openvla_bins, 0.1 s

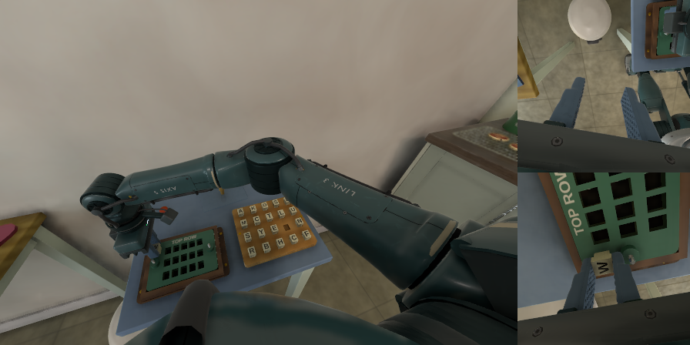R -274 198 451, 0 76 65, 29 62 -73, 21. L -411 86 229, -1 76 66, 100 3 -2, 44. Base. Camera 499, 0 -76 -65

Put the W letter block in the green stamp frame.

133 127 128 128 128 128 37 128 128 128 128 128 128 101 128 128 128
